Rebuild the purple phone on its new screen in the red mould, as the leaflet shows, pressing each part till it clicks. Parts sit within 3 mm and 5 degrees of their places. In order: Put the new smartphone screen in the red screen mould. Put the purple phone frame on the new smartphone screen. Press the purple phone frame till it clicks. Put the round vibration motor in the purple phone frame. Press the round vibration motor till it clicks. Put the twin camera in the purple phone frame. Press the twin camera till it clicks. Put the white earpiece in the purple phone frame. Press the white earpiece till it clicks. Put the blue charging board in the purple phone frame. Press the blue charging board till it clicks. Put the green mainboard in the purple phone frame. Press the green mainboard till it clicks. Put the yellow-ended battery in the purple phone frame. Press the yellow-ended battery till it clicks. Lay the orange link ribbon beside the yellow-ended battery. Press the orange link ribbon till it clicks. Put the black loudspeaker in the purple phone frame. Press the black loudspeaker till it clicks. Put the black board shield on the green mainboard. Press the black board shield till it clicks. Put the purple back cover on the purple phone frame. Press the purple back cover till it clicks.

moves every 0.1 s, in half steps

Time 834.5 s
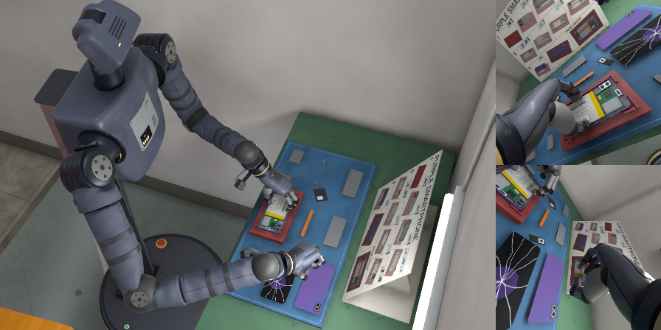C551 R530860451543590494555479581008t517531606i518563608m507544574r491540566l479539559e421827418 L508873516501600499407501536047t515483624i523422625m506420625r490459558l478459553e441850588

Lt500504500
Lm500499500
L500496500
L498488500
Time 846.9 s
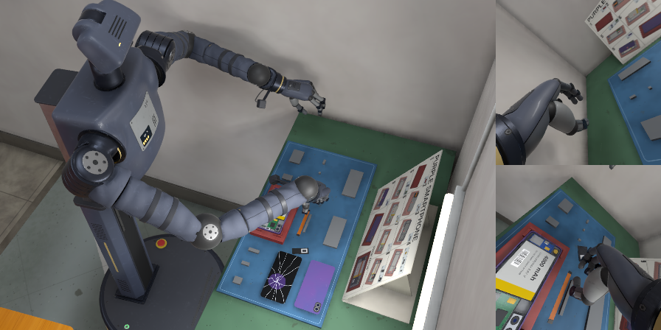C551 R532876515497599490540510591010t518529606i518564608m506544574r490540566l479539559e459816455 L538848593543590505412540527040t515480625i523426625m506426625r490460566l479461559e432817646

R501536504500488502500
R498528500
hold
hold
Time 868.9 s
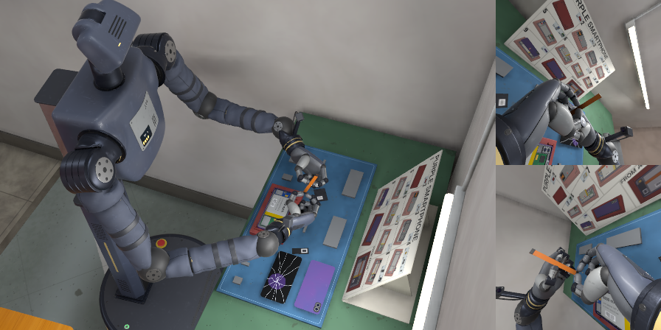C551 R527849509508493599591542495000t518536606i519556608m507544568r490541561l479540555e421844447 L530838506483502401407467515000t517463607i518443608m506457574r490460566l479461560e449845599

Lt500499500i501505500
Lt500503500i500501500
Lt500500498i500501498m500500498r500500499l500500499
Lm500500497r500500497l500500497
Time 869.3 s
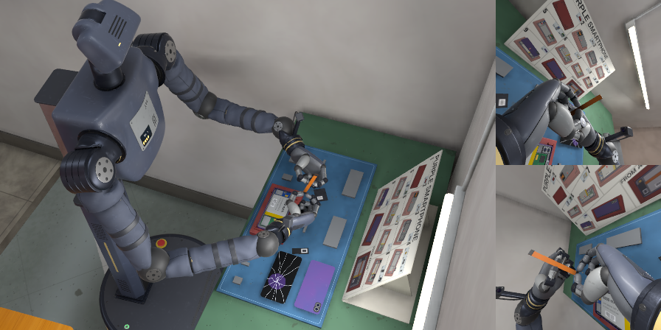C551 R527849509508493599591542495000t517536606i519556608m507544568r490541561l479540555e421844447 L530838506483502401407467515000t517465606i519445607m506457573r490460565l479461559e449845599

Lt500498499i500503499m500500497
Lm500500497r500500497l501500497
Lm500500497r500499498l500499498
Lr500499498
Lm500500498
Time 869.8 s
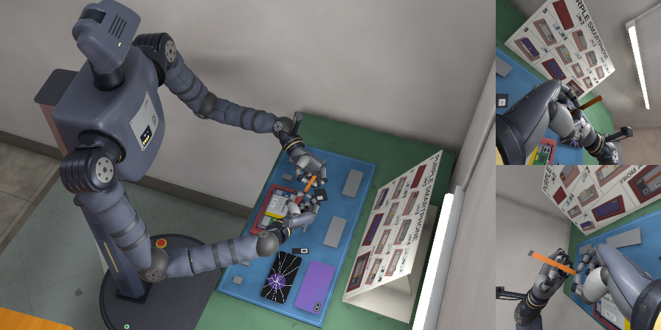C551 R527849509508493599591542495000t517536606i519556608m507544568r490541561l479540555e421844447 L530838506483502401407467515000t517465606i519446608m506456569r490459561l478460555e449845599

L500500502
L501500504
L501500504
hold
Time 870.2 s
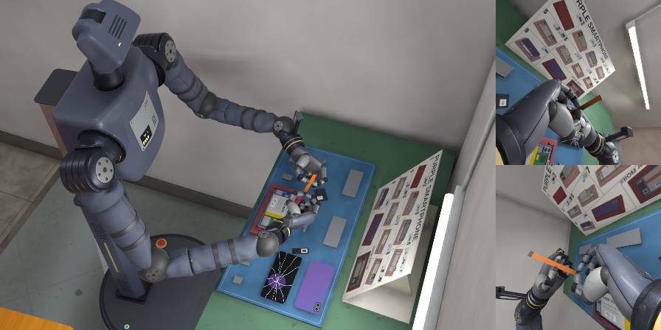C551 R527849509508493599591542495000t517536606i519556608m507544568r490541561l479540555e421844447 L531838506483502401407467515000t517465606i519447608m506456568r490459561l478460555e449845600

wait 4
Rt500502500i500499500
Rt501500500i500499500
Rt500498500i500502500
Rt500496500i500503500
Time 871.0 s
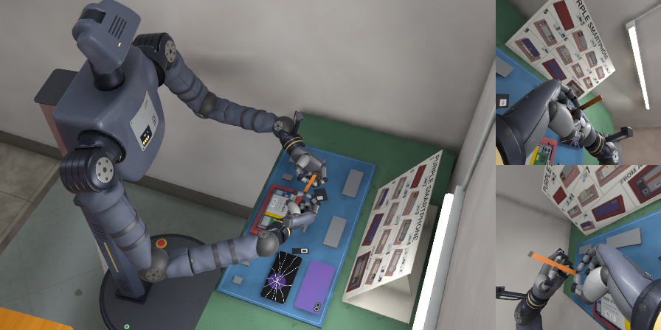C551 R527849509508493599591542495001t518535607i519557608m507544568r490541561l479540555e421844448 L531838506483502401407467515000t517465606i519447608m506456568r490459561l478460555e449845600

Ri500505500m500500501r500500501l500500501
Rt500498500i499504500m500500503r500500502l500500502
Rm500500504
Rm500500504r500500502l500500502
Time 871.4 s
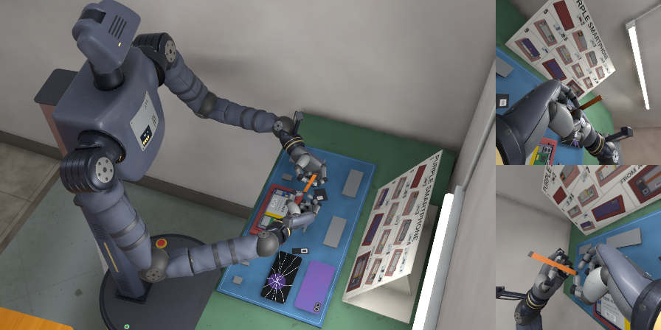C551 R527849509508493599591542495006t518532607i518562608m507543572r490541563l478540557e421844448 L531838506483502401407467515000t517465606i519447608m506456568r490459561l478460555e449845600

R499500492r499500502l500500502
R498502476m500500502
R496502462498500498500r500500502
R496502458491502497500l501500501
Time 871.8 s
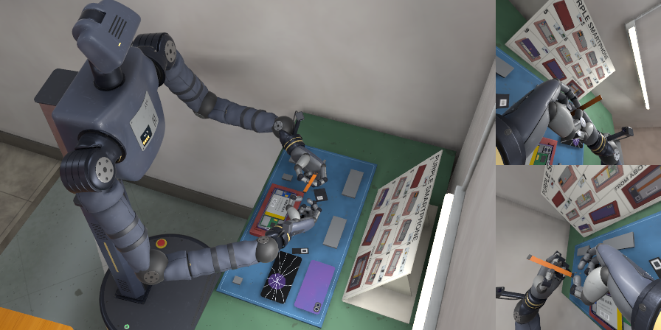C551 R526849504509495599591541494006t518532607i518562608m507543574r490541565l478540558e420843446 L531838506483502401407467515000t517465606i519447608m506456568r490459561l478460555e449845600

R494500458482504499500r500499501
R492500463473504498500l500499501
R492498463469506497500t500496500i500504500l500499501 L496502503506500497500
R493500465467506497500 L493508505515500492500
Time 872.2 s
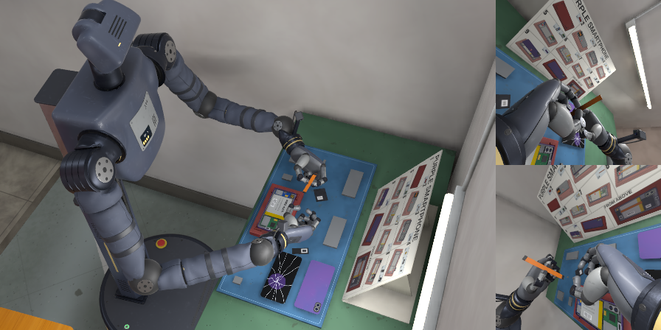C551 R525850495513514598591538483009t518530606i518564608m507543574r490540566l478539560e418841437 L530838507483506402406468514000t517465606i519447608m506456568r490459561l478460555e449845600

R491500465465506497500 L489512506522502488500
R491500465465506497500 L485516508528502486500
R491498465465506497500 L485516506530502483500
R491498465467506495500 L485518506530502483500
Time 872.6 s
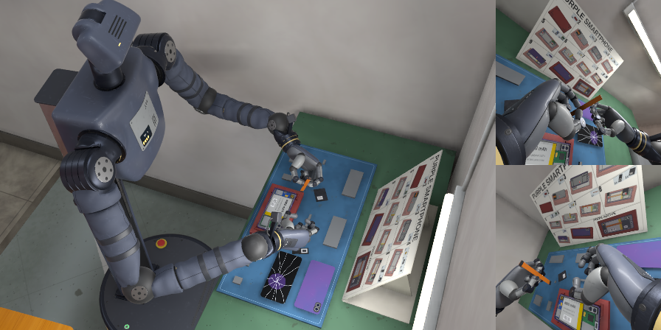C551 R523851487518539590591529470012t518528607i518566608m507543574r490540566l479539560e416837429 L527842508484527405403476509000t517465606i519447608m506456568r490459561l478460555e449844604

R491500467467506495500 L485518506530504485500
R491502467467508497500 L484518504530504485500
R493502467465508497500 L486516504530504485500
R491502467465506495500 L487518506532506485500
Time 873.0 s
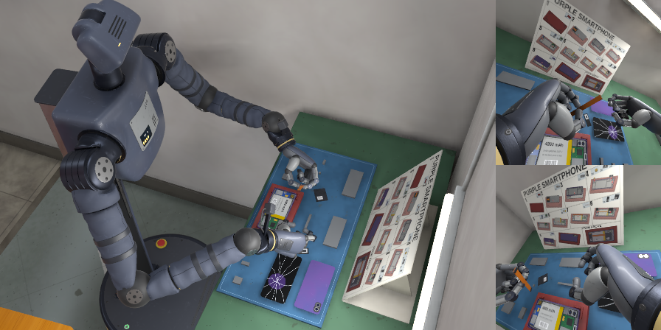C551 R522852480524559577589518459012t518528607i518566608m507543574r490540566l479539560e414836426 L524847510486550414401485508000t517465606i519447608m506456568r490459561l478460555e449843606

R491500467467506495500 L485518506532506485500
R491502467467508495500 L484518504530506487500
R491502469467508495500e494494489 L484518504530508487500
R491502469467506495500 L484518504530508487500
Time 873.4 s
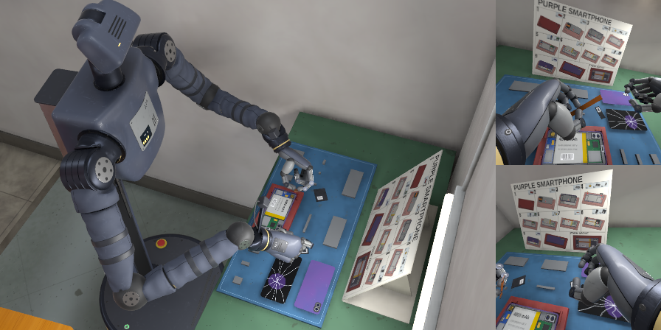C551 R520853472530575558587503451012t518528607i518566608m507543574r490540566l479539560e412835423 L521852511488569429401493510000t517465606i519447608m506456568r490459561l478460555e451842607

R493502467467506495500 L486520504530508487500
R491504469467508495500 L484520502530508487500
R491504469467508495500 L484518502533508489500
R491502469467508495500 L484518504533510489500
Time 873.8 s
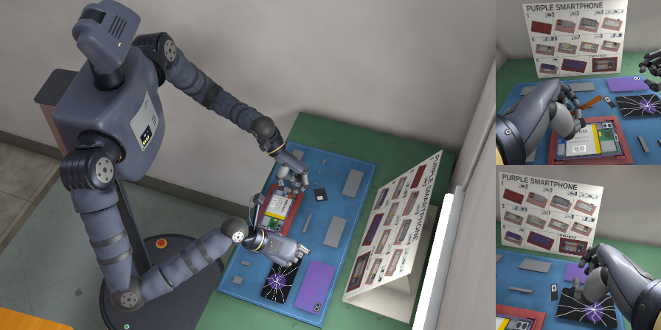C551 R518854464536586536584487448012t518528607i518566608m507543574r490540566l479539560e410834422 L518857513491585448401499515000t517465606i519447608m506456568r490459561l478460555e454841606

R491504469465508495500 L486520504531510489500
R491504469465508495500 L484522502531510491500
R491504469467508495500 L484520502531510491500
R491506467467508495500 L484520502531510491500
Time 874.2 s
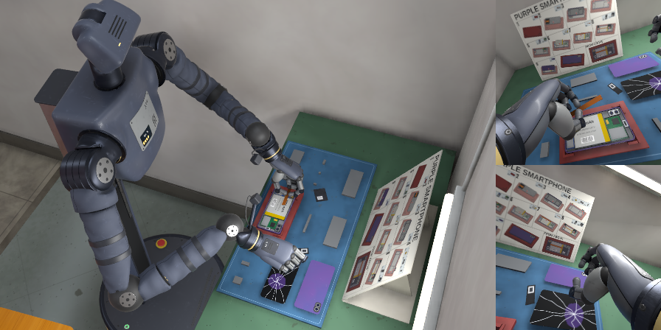C551 R517855456541591511580470448012t518528607i518566608m507543574r490540566l479539560e409835423 L515862515495595469403502523000t517465606i519447608m506456568r490459561l478460555e457840604

R491506471469506495500 L484520502531510491500
R492504475471506494500 L486520502531510493500
R495502481479504495500 L486524502532510495500e520494487
R498502490490502498500 L486528500528510496500
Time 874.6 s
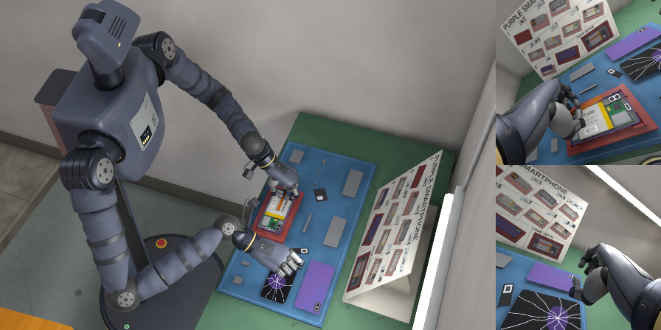C551 R515856450544590493577459452012t518528607i518566608m507543574r490540566l479539560e407836423 L512867516498600492405501531000t517465606i519447608m506456568r490459561l478460555e460839601

L490536502522508497500
L494540501512504498500
L496532501504502499500
L498516500
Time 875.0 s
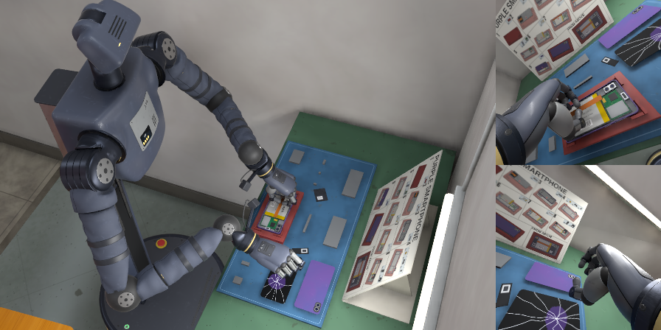C551 R515856450544590493577458452012t518528607i518566608m507543574r490540566l479539560e407836423 L511874516499600500406499534000t517465606i519447608m506456568r490459561l478460555e460840600

hold
hold
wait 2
L500510500500494500500
L500520500500492498500
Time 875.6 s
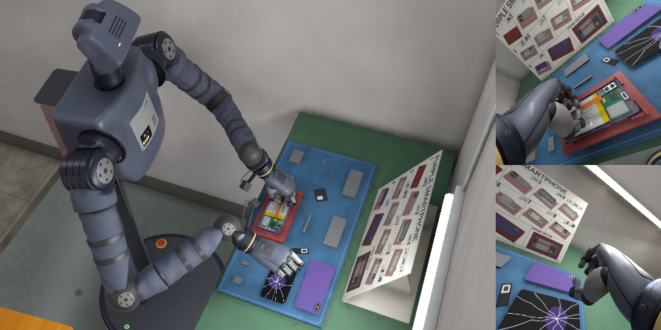C551 R515856450544590493577458452012t518528607i518566608m507543574r490540566l479539560e407836423 L511875516499600500405500532000t517465606i519447608m506456568r490459561l478460555e460840599

L500520498500494498500
L500514498500496500500
hold
L500502502
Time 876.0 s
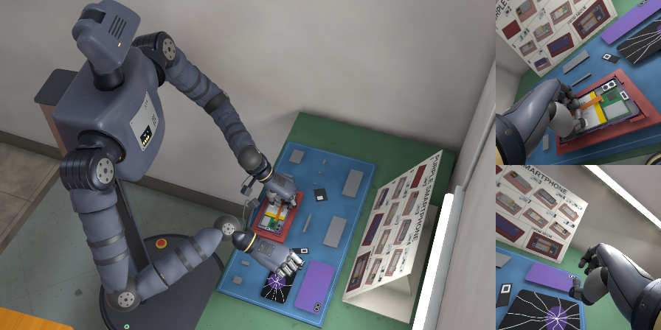C551 R515856450544590493577458452012t518528607i518566608m507543574r490540566l479539560e407836423 L511878516500600500404500529000t517465606i519447608m506456568r490459561l478460555e458841598

hold
hold
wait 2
Lt501500500i500498500m500500502r500500502l501500501
Lt500502500i499494500m500501504r500500503l501501503
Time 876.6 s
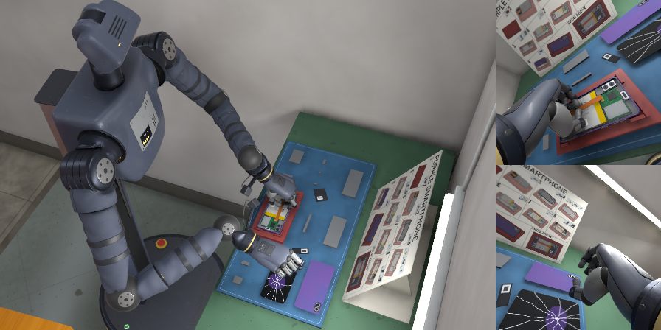C551 R515856450544590493577458452012t518528607i518566608m507543574r490540566l479539560e407836423 L511878516500600500404500529000t517465606i519446608m507457569r490459562l479460556e458841599

Li499493500
Lt500502500m500501503r500500502l500501503
Lm500500502r500500502
L500496500
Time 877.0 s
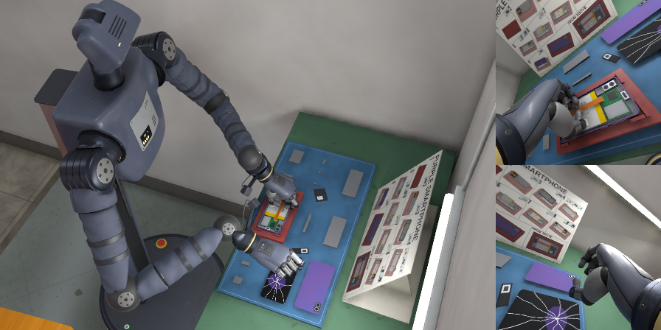C551 R515856450544590493577458452012t518528607i518566608m507543574r490540566l479539560e407836423 L511878516500600500404500529003t517467606i518439608m507458573r490459565l479461559e458841599

L500488500m500499501r500501501
L498482498i500501500
L496482499t500498499i500503499m500499499r500500499l500500499
L494488499t500497500i500504500m500500501r499500500l500499500
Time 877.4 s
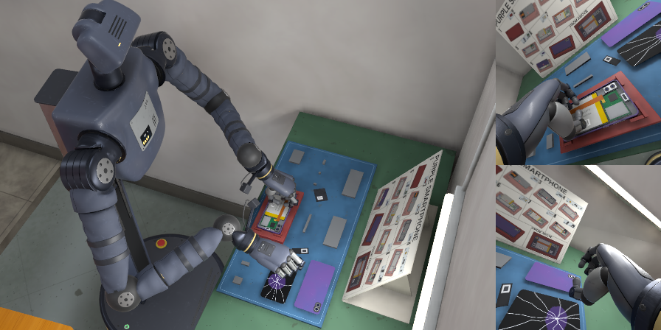C551 R515856450544590493577458452012t518528607i518566608m507543574r490540566l479539560e407836423 L510875516500600500404500529002t518466606i518441608m507457573r490460565l479461559e459841598

Lt500499500i500501499m500500501
Lt500498500i500501499m500500498r500500498l500500499
L500500500t500501500i500501500m499500500r500500501l500501500
Lt500500499i500503500m500500499r500500499l501500499
Lm500500498r500499498l501500498
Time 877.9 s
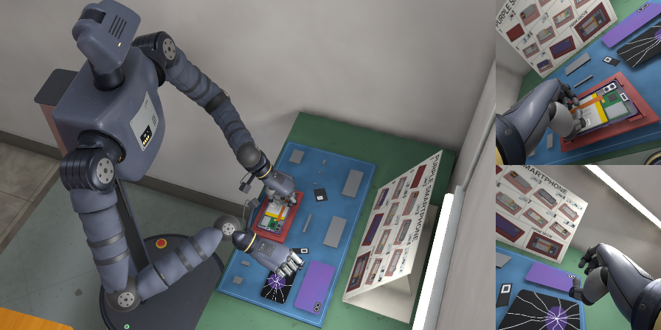C551 R515856450544590493577458452012t518528607i518566608m507543574r490540566l479539560e407836423 L510874516500600500404500529000t518465605i519444607m506457573r490460565l479461559e459841598

Lt500500501i500501500m500500501r500500501l500500501
Lt500498500i500501499m500499500r501500500l500500501
Lt500498501i500500501m500500503r500500502l500500502
L502506500t500504501i499494501
L506516497
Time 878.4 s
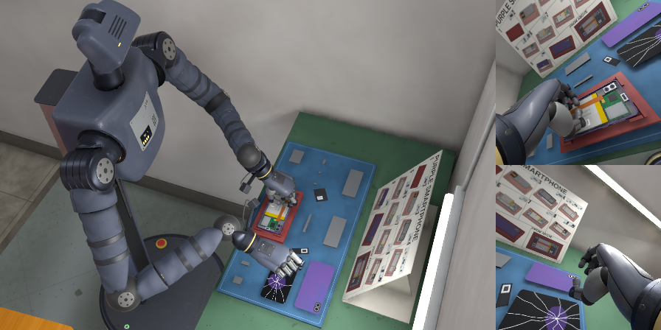C551 R515856450544590493577458452012t518528607i518566608m507543574r490540566l479539560e407836423 L511875516500600500404500529002t517465606i518441608m507457574r490460566l479461560e459841598

L507522495t500504500
L503518495
L500510498
hold
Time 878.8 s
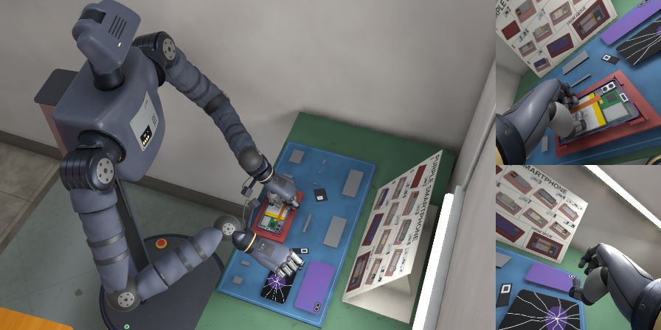C551 R515856450544590493577458452012t518528607i518566608m507543574r490540566l479539560e407836423 L511878515500600500404500529005t517468606i518439608m507457575r490460566l479461560e458841597

Li500499500
L496502503
hold
L496502503
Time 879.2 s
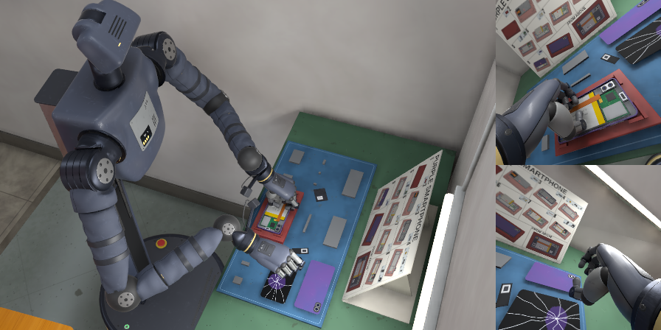C551 R515856450544590493577458452012t518528607i518566608m507543574r490540566l479539560e407836423 L511878516500600500404500529006t517468606i518438607m507457575r490460566l479461560e458841598

L494502503
L494502503
L494502503
L494502503
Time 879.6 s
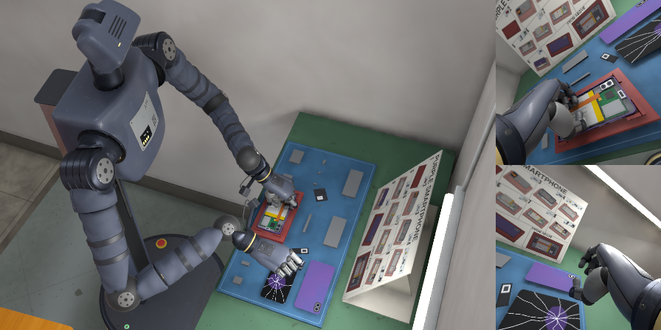C551 R515856450544590493577458452012t518528607i518566608m507543574r490540566l479539560e407836423 L510878516500600500404500529006t517468606i518438607m507457575r490460566l479461560e457841598

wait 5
Li499500501
hold
hold
L502502502500506498500
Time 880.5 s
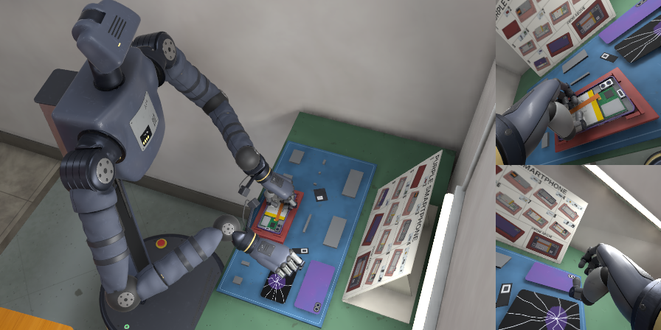C551 R515856450544590493577458452012t518528607i518566608m507543574r490540566l479539560e407836423 L509878516500600500404500529006t517468606i518438608m507457575r490460566l479461560e457842599

L504502501499512496500
L506500501499512496500
L506500499500508498500
L506502497e511494504
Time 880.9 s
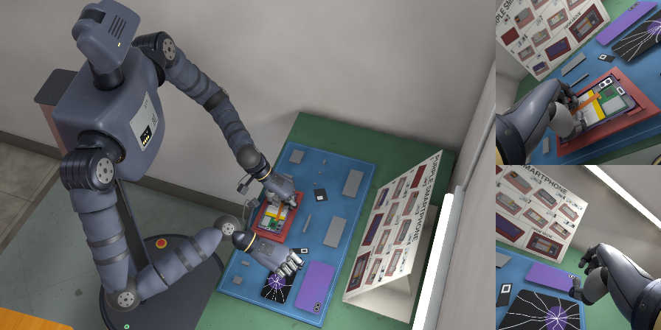C551 R515856450544590493577458452012t518528607i518566608m507543574r490540566l479539560e407836423 L510878516502600499407502536005t518468606i518438608m507457575r490460566l479461560e458841601

L508502497e510494500
L508500497
L506500497
hold
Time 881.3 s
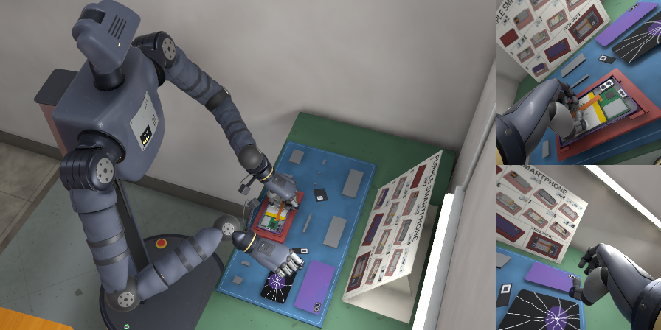C551 R515856450544590493577458452012t518528607i518566608m507543574r490540566l479539560e407836423 L512878515502600499407502536006t518468606i518438608m507457575r490460566l479461560e459840600

Li499499501
L496502503500500502500
L494502503503500504500i499498501
L493502505503500504500
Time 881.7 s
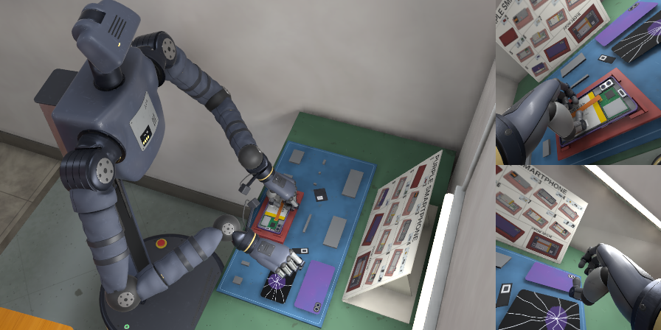C551 R515856450544590493577458452012t518528607i518566608m507543574r490540566l479539560e407836423 L511878516501600500407501536006t517468606i518438608m507457575r490460566l479461560e459840600

L492502503
L492504503500500502500
L494504503i500501500
L494504503
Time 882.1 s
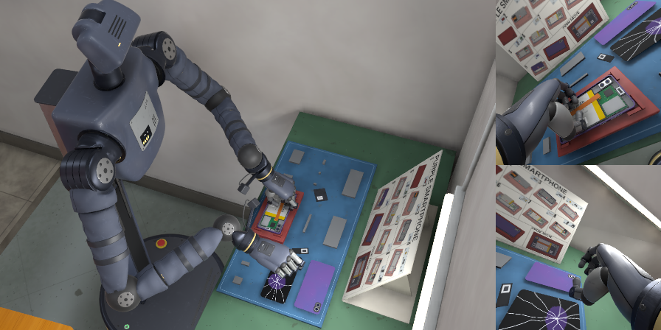C551 R515856450544590493577458452012t518528607i518566608m507543574r490540566l479539560e407836423 L510878516500600500407500536007t517468606i518437608m507457575r490460566l479461560e459840601

L494504503
L494502503i500501500
hold
hold
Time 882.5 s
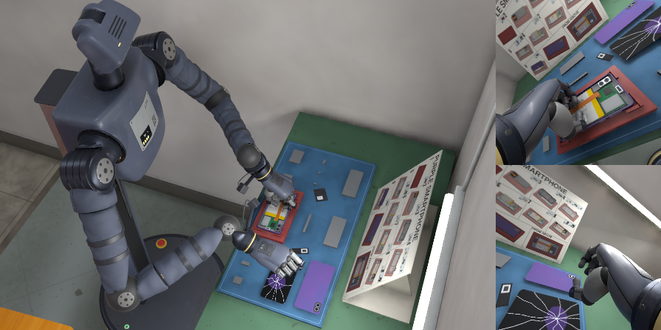C551 R515856450544590493577458452012t518528607i518566608m507543574r490540566l479539560e407836423 L509878517500600500407500536006t518468606i518438608m507457575r490460566l479461560e459840601

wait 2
L502502500
L504500499i500501500
L504494499
L502486500t500496500i500504500
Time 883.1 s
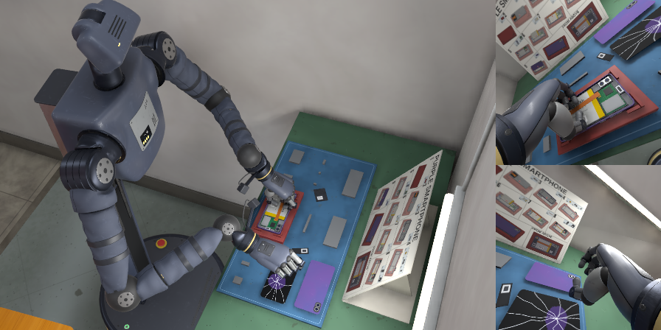C551 R515856450544590493577458452012t518528607i518566608m507543574r490540566l479539560e407836423 L510878517500600501407500536006t518468606i518438608m507457575r490460566l479461560e459840601

L502480498i501505500
L502480498t500496500
L500488498
L500496500t500498500i500501500
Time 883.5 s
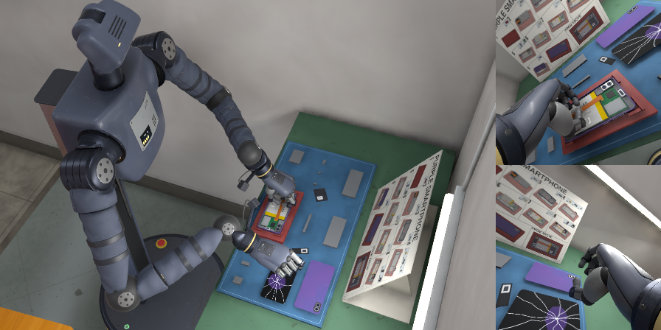C551 R515856450544590493577458452012t518528607i518566608m507543574r490540566l479539560e407836423 L510874516500600500407500536000t518464606i519443608m506457575r490460566l479461560e460839601

Lt500502500
Lt501496497i501507497m500500498r500500499l500500499
Lt500499500i500501500m500499500r500501500l501500500
Lt501494497i501505497m500500499r500500499l500500499
